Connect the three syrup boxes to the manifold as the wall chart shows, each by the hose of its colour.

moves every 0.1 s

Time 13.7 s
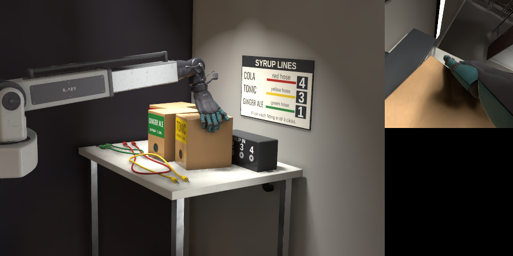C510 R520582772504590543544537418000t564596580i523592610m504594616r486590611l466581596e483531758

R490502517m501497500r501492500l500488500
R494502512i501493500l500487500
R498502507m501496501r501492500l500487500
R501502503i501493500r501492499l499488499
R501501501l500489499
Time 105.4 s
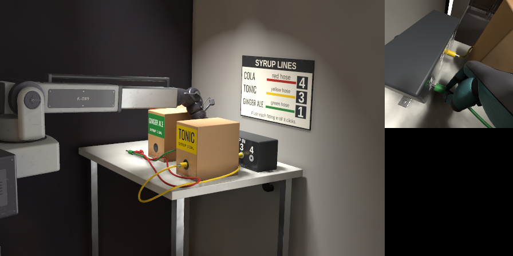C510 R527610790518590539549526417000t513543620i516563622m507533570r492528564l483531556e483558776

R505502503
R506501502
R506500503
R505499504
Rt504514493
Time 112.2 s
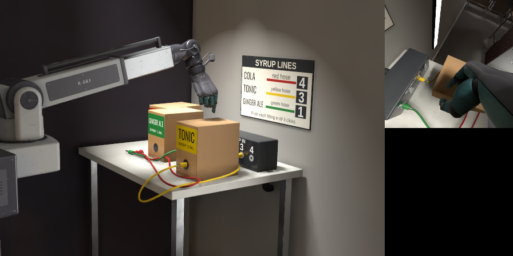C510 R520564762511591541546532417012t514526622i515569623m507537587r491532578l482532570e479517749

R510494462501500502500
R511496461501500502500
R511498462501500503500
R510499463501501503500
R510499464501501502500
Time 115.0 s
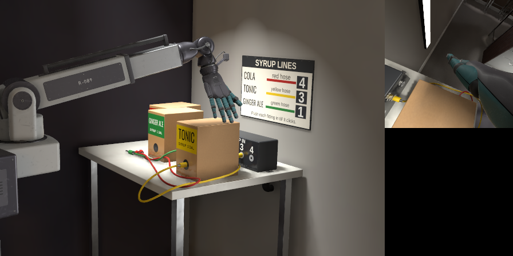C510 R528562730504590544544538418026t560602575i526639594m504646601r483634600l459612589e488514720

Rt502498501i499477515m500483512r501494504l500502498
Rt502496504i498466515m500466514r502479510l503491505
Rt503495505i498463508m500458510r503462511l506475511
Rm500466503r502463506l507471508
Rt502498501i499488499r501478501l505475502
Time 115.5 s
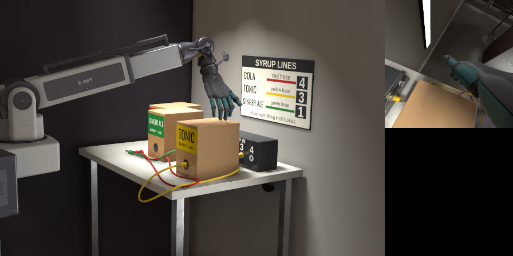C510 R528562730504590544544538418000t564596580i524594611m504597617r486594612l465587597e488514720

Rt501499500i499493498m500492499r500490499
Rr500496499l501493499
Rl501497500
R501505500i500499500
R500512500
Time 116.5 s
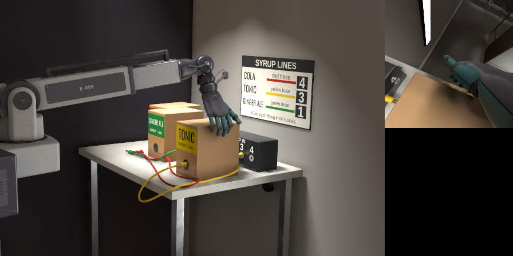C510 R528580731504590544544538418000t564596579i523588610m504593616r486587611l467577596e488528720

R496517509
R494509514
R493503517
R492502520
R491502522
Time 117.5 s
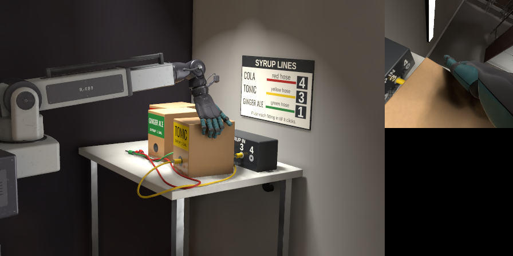C510 R521583746504590543545537418000t564596579i523589610m504593616r486588611l464581595e482532733

R493502521r501493499l503485500
R494501518l503485500
R496501514l504486500
Rr501496500
R500500507r501498500
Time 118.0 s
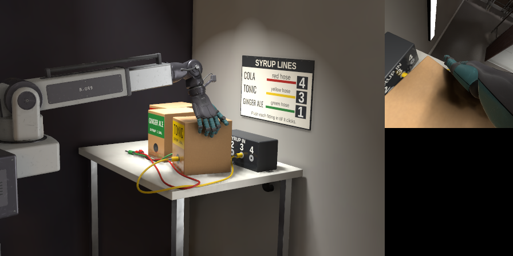C510 R518583750504590543544537419000t564596579i523588610m504593616r487584610l465574596e480532738

hold
Rr500500501l503491499
hold
R501500509l503491499
R500501512r500501500l503492499
R500501516l504491499
R500501519
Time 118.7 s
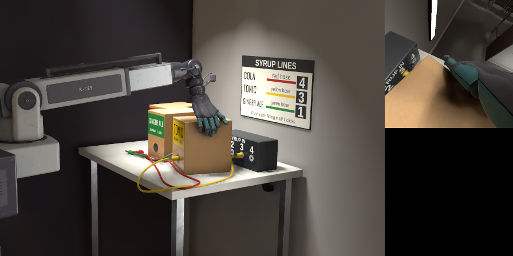C510 R518583753504590543544537419000t564596579i523589610m504593616r487586611l466576596e480532739

R500501517l504490499
R500501513
R502500505
R503500500r499500500
R504500497l503492499
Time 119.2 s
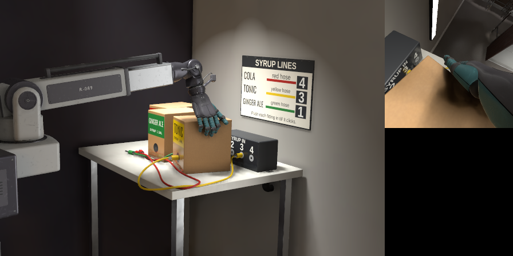C510 R518583755504590544544538419000t564596579i523589610m504593616r487586611l468574596e480532741

R504500496l502494499
R503500497
hold
Rl500502500
Rl500503500
Rl499504500
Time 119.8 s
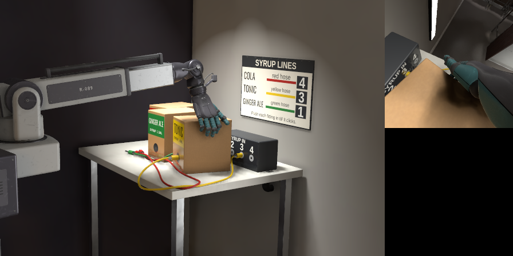C510 R519583754504590544544538418000t564596579i523589610m504593616r486586611l470570595e481532740

Rl498505501
Rl498505501
R501499499l498503500
hold
hold
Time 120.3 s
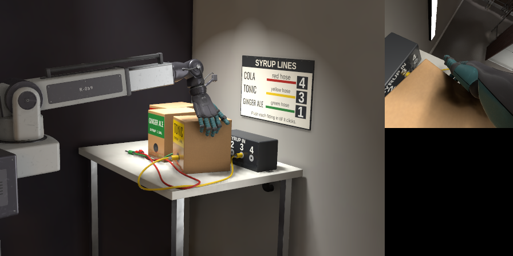C510 R519583754504590544544538418000t564596579i523589610m504593616r486586611l467576596e481532740

hold
R501495500
R501488500
R501478499
R501470499
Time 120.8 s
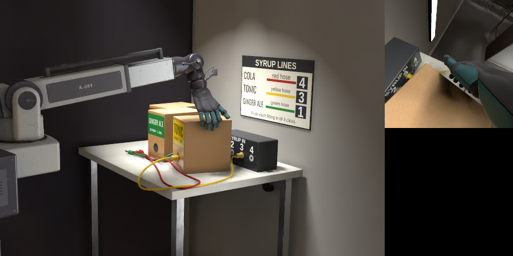C510 R519577753504590544544538418000t564596579i523589610m504593616r486586611l467576596e481527740

R499466500500498500500
R496468501500495500500
R490476504499492500500
R485485506498489500500
R482492508498485499500
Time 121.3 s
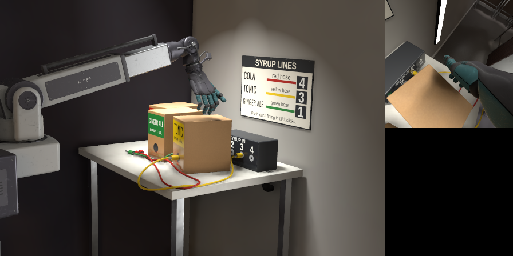C510 R514562755499591542555536425000t564596579i523589610m504593616r486586611l467576596e477515740

R480497509499483499500
R478499509499483499500
R478499509498483499500
R478498509498483499500
R478498510498483500500
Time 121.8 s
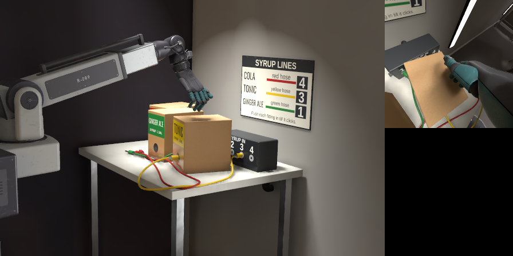C510 R501561760488592536578532446000t564596579i523588610m504593616r486586611l467576596e465514740

R478498510499483500500
R479498509499483499500
R479499509499483499500
R478499510499483499500
R478498510498483499500
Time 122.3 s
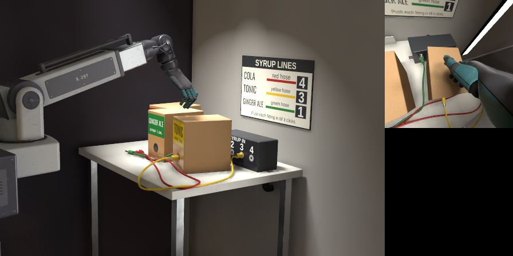C510 R488560765479594528592529473000t564596579i523588610m504593616r486586611l467576596e455514740

R478498510498483499500
R478499510499483499500
R478499509499483500500
R481498508499485500500
R484498507499487499500
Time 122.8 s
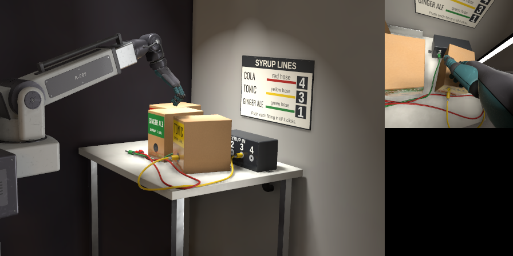C510 R476559770474595517597526502000t564596579i523588610m504593616r486586611l467576596e446513741

R488499506499490499500
R493500504500494500500
hold
R500500500
R501500500
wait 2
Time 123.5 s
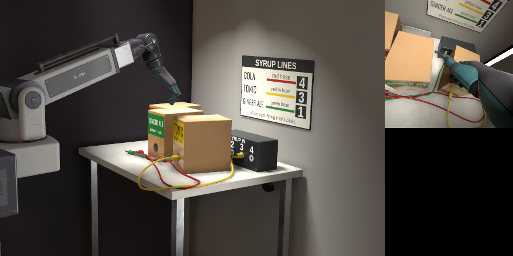C510 R473559771473595515596526509000t564596579i523588610m504593616r486586611l467576596e443513741

Rt506491506i499502503m500496500
Rt511464524i497508508m500480498r501488499l501496500
Rt495435538i494512508m500461488r502469494l503485499
Rt459416536i494511505m501457478r504455479l510466488
Rt444431519i496505502m502467476r504460470l512464479
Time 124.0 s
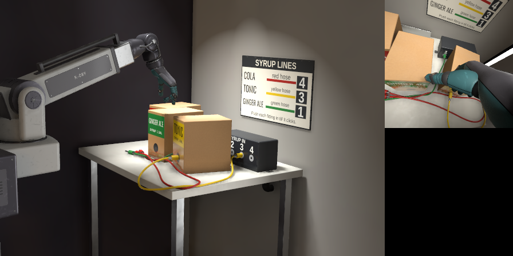C510 R473559771473595515596526509030t560533619i518601619m504554605r488555604l466556594e443513741

Rt455459504i498502500m502483483l515477479
Rt479481497l509492489
Rt493492498m500497496r500499497l503498495
R501501500t498498498i500499500r500499497l502499496
R497504503t499504499i500496501
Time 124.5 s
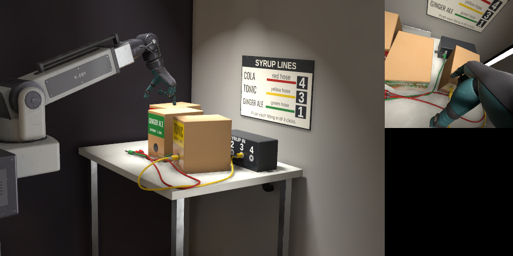C510 R473559771473595515596526509064t516491623i516603619m506537588r491533580l481533572e443513741

R492508508501499499500t499508499i500493502
R485515514502499498500t499510500i499492503
R479522519502499497500t500510500
R474527524503499496500t500511500i500494501
R471529528504499496500t500510500i500493501
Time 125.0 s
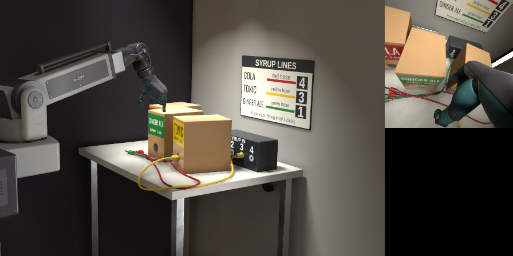C510 R463569780477596518597521512044t515505622i515593622m506536587r491532578l481533570e432522746

R472531529504498496500t500509500i500491501
R473533529504498496500t500507500i500492501
R475533529505498496500t500505500i500491501
R477534529506498496500t500504500i500491500
R479536530506497495500t500504500i500490500
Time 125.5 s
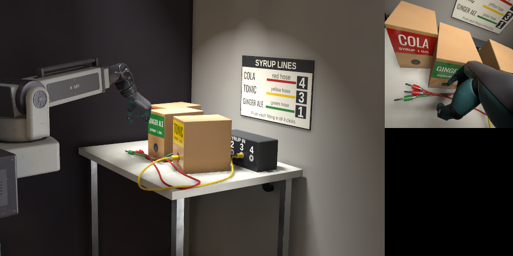C510 R448587797485596525598512517027t515516622i515579623m506536587r491532578l482533570e417539755

R481537530506497495500t500505500i500489500
R486537529507497495500t500506500i500489500
R490539530508496495500t500506500i500490499
R496536528508496496500t500507500i500495500
R501531524507496497500t500508500i500497500
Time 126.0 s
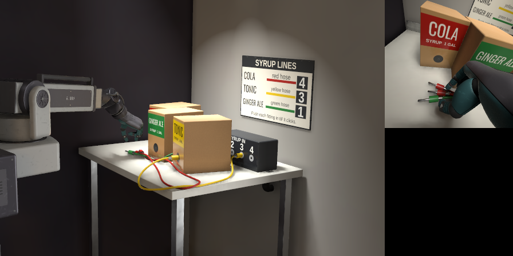C510 R441608814492593536597500524011t515524622i516564622m506536587r491532578l482533570e409560763

R503522518505497498500t500505500i500499500
R504514511503498498500t500505500i500499500
R504506505502499499500t500503499i500498500
Rt501509497i502490498m500499497r500499497l501499499
Rt500501500i500499500m500500499r500499500l501500500
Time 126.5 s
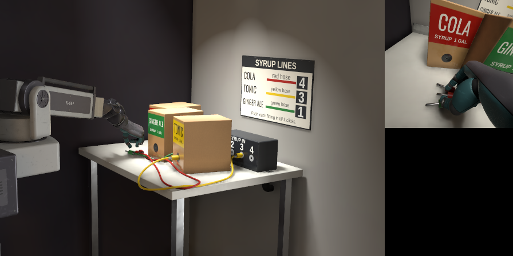C510 R442614820493591540596496527002t515532622i516561622m506536587r491532578l482533570e410567766

Rt499500501i499503501
Rt499498501i499505501m500500501
R501501501t500497500i500504500m500500501
R501502503500498500500t500498500i500503500l500500501
R502503506500497500500
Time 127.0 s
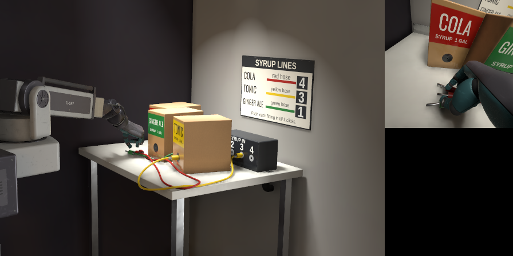C510 R442615820492591540596495528003t515531622i516563622m506536587r491531579l482532570e410568766

R502504507500496500500
R502506505
R502507502500498500500
R501507501
R501509500
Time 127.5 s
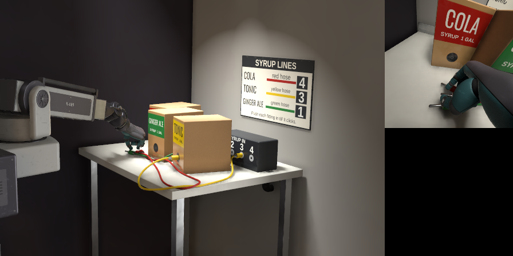C510 R442618823491591540594495533003t516532622i516564622m506536587r491531579l482532570e412570768

R501509500
R501507500
R501505500
R501503499
Rt499499500
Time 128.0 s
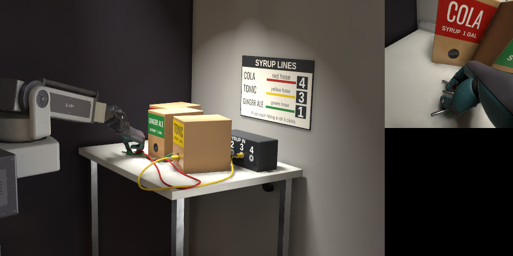C510 R442621823491591540594495533003t516532622i516564622m506536587r491531579l482532570e412573768

R502503500t498498501
hold
Rt498497501
Rt497497501
hold
Rt496497501
Rt496496501
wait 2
Rt495496501
hold
Rt495495501
hold
Rt494495501
hold
Rt497499501i499505501
Rt498503501i499502501
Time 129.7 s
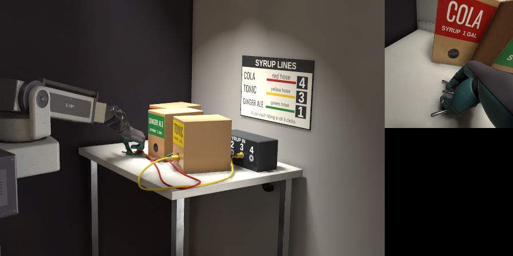C510 R442621823490591540594496533005t516532622i515567623m506536587r491531579l482532570e412573768

Rt499503500
Rt499504500i501496499
R502503501t499505500i501495499
Rt498504500i500498500
Rt498503500i499502500
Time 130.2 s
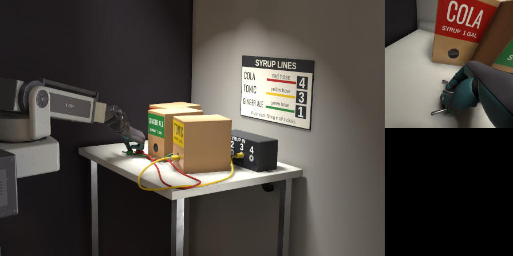C510 R442621823490591540594496533000t517537622i516563622m506536587r491531579l482532570e412573768

Rt498503500i500502500
Rt498504500i501498500
Ri500498500
Rt497504500i499500500
Rt497504500i500498500
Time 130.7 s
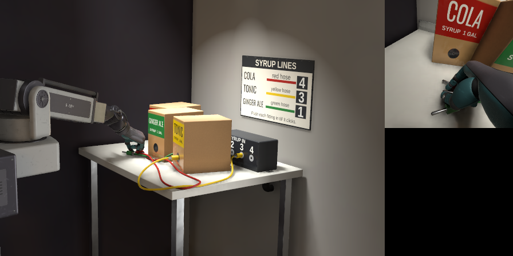C510 R442621823490591540594495533000t518541622i516563622m506536587r491531579l482532570e412573768

Ri500496499
hold
Ri500497499
Rt498505498i500498500r500500499l501500500
Rt499512494i501492498m501498496r500499496l501500497
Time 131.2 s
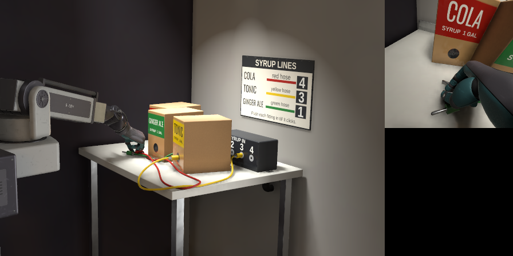C510 R442621823490591540594495533000t518543622i516560622m506537587r491531579l482532570e412573768

Rt500518491i503485496l502499496
R502500500t499511495i502491497m500498496r501499496l502499496
R501498499t497502500i500499500m500498496r501499496l501499496
R501495499t497505499i500497499m500498496r500499496
R500489499i500496499m501498496r500499496
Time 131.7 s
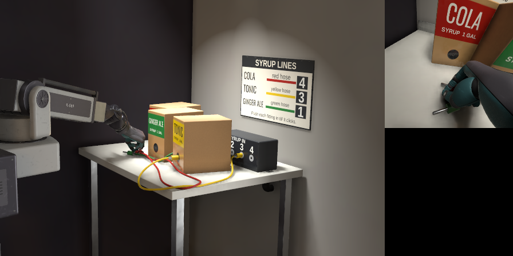C510 R442620823491591540594495533000t518546621i517557621m506536585r492529573l483531564e412572768

R500486499t497496501i499502500m500499500r500501500l500501502
R500485499t497498501i500498500m500500502r499502506l499502507
R500485499
R500491499i500499500
Ri501497500
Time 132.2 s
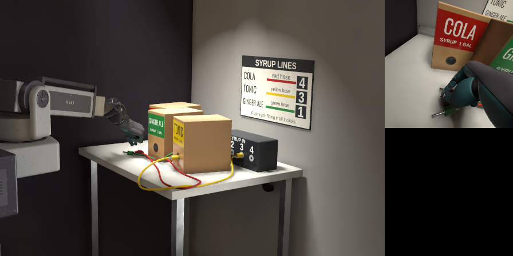C510 R441613822491591540594495533000t517543622i517557621m506536586r491531578l482532570e411566767

Ri501496499m500500501
R502500499t498499500i500499500
R502500497500500499500t498494500i499505501
R503500495501500498500t498487500i498511502
R504500493501500497500t498486500i498512502
R505500491502500496500t499490499
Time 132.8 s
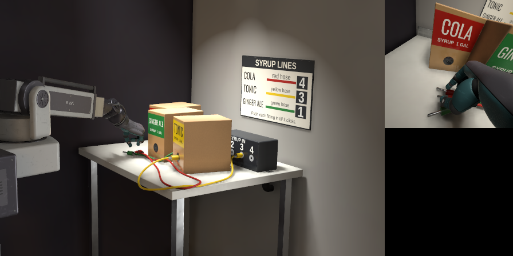C510 R442613820493591540594492533004t515531623i515565623m506536587r491531579l482532570e411567765

R506501489502501495500
R507501488502501495500
R507500489502500495500
R506500489502500495500
R505501490501501496500
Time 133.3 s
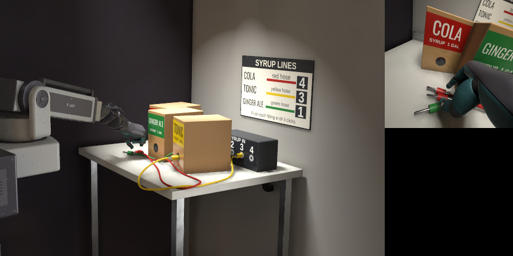C510 R445613814503590544593481532010t515527622i515568623m506536587r491531579l482532570e409570758

R505501491501501497500
R504500494501500497500
R502500497
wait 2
Rt500501501i500497500
R501501501500501500500t500504500i501494499
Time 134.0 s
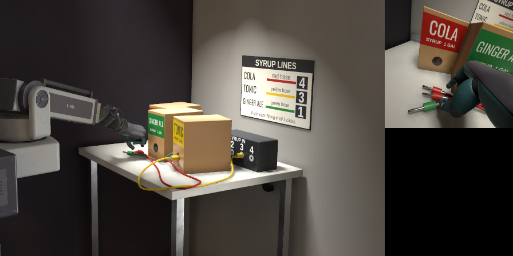C510 R446613812506589545592478531010t515527622i515568623m506536587r491531579l482532570e409571755

R501502503500502500500t500505500
R500503505500502501500t500505500
R500504505500502501500i500501500
R500504505500502500500t500502500i499503501
R501502504500502500500
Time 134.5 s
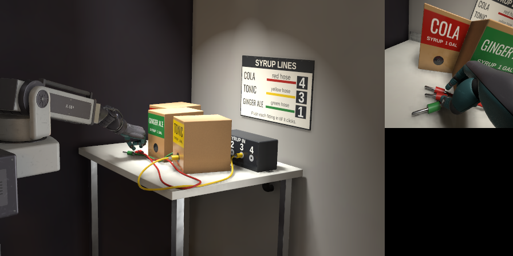C510 R446615814508589545594478528002t515533622i516564622m506536587r491531579l482532570e408572758

R501501502i500501500
Ri500497500
Rt500504499r500500499
Rt501509497i501493499m500499497r501499497l501499498
Rt500499500i500502500m500501500r500500499l500500501
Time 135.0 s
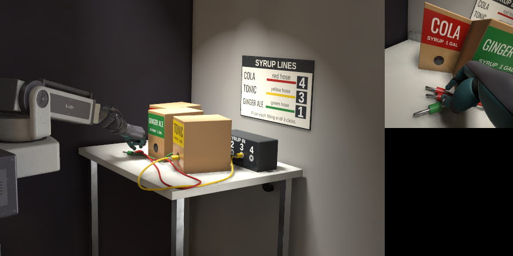C510 R446615815508589545594478527000t515537621i516561622m506536586r491531578l482532569e407572759

Ri500501500m500501501
hold
Rt500498501i500499500
hold
R502501499
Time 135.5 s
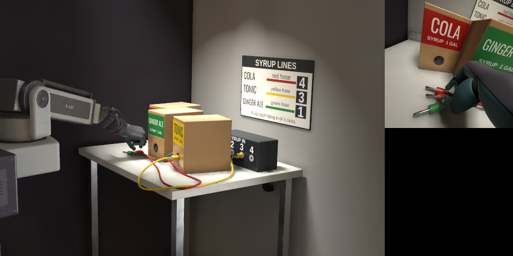C510 R446615815508589545594478527001t515533622i516562622m506537587r491531578l481532570e407572759

hold
R501500500
hold
R501501500499500502500
R501502501499500504500
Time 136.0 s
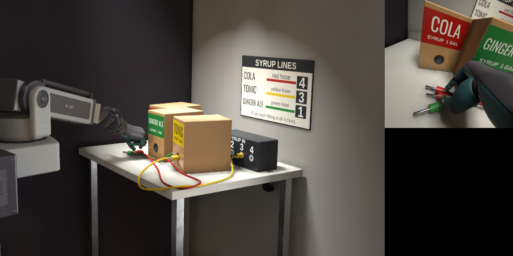C510 R446616815506590544594480527001t515533622i516562622m506537587r491531578l481532570e408572759

R501503501499500504500
R501504500499500504500
R500504499499500504500
R500503499499500504500
R501503499
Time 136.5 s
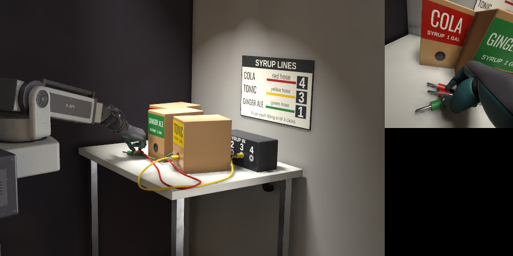C510 R445617814500591542595487527000t516536621i516562622m506537587r491531578l481532570e410572760

R501502500
Rt498496501
Rt498495501
Rt498494501
R501502500t498490501i500503500
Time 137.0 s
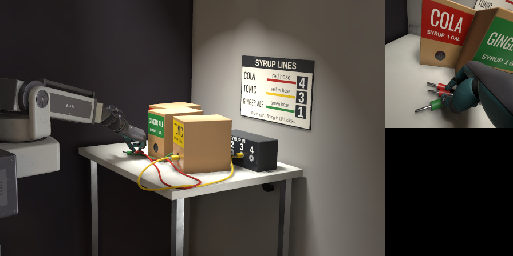C510 R445617814500591542595488527000t516536621i516562622m506537587r491531578l481532570e410572760

R501503500t497485502i499507501
R502504500499500501500t497484502
R502506501t497483502
R501507502t496482502
R501509501t495481503
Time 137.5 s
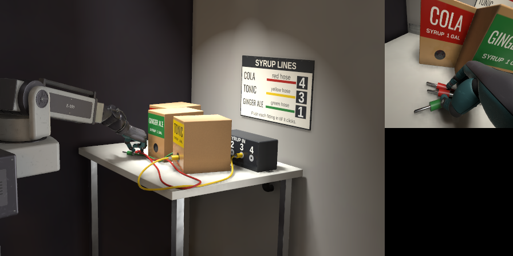C510 R446618814499591542595489527004t517533619i515568623m506537587r491531578l481532570e411572761

R501509501t495480504
R500509502499501501500t493478505
R499509502t492477505
R499508502t492474505
Rt491472505
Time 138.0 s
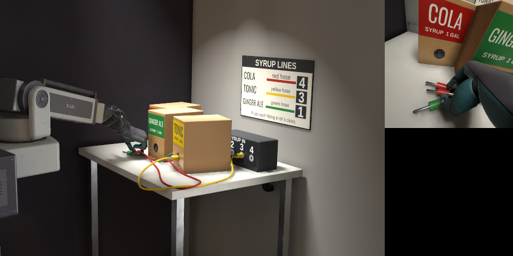C510 R446619814498591542596490527004t518534619i515568623m506537587r491531578l481532570e411572761

Rt491471505
Rt490470505
R498508501t490464504i500505500
R497506501t490462503i500506500
R496504501t489460502i500504500
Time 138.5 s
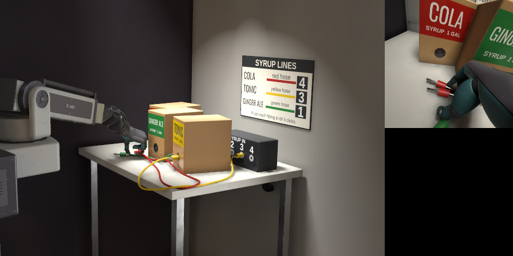C510 R445619814498591541596490527034t511506624i515573623m506537587r491531578l481532570e411572761

R496496500t498491499
R496495498500500501500t501505499
R496496497500500503500t505520500
R496499497499499504500t505519499
R496501497498499507500t504514499
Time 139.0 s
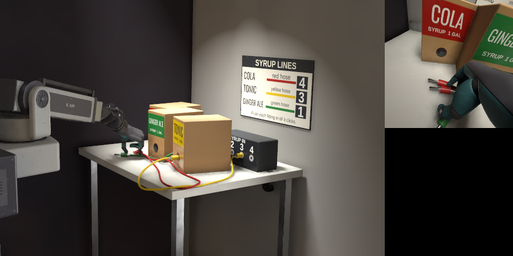C510 R442618813494591541596494527025t512515623i515573623m506537587r491531578l481532570e410570760

R495502497497500509500
R495503496497500510500t501503500
R494503496498500509500i500499500
R492504495498500507500i500496500
R493505495498500506500
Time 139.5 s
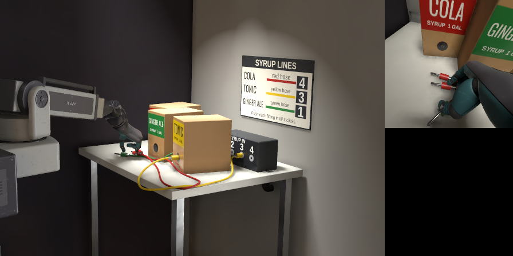C510 R439617811481591538596509527020t515522622i516577623m506537587r491531578l481532570e412567759

R494506497498500505500i498493500
R496507498498500504500i498490499
Ri498487499
Ri498485499
Ri498483499
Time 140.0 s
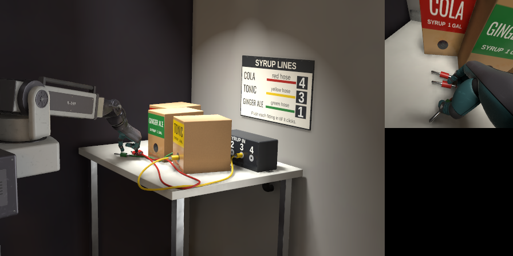C510 R437617810479590537596511527022t515522622i517581623m506537587r491531578l481532570e412566759

Ri498482498
R498508499i498481498
Ri498481498
hold
Ri499505501
